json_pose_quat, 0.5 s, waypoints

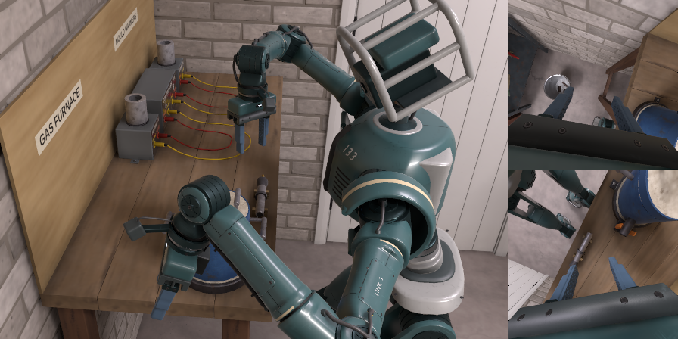R 347 -74 204, -2 8 -100, 68 73 4, 57. L 420 435 204, 35 7 -93, 17 -99 -1, 71. Base. Camera 191 1064 887, 11 -83 -55, -99 -15 3
{"right": {"position": [0.347, -0.074, 0.204], "rotation": [0.025, -0.363, -0.931, -0.031], "gripper": 0.057}, "left": {"position": [0.420, 0.435, 0.204], "rotation": [0.019, -0.980, -0.082, -0.180], "gripper": 0.071}, "base": [0.000, 0.000, 0.000]}

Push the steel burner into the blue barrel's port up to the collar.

{"right": {"position": [0.328, -0.148, 0.126], "rotation": [0.136, -0.572, -0.802, -0.099]}}
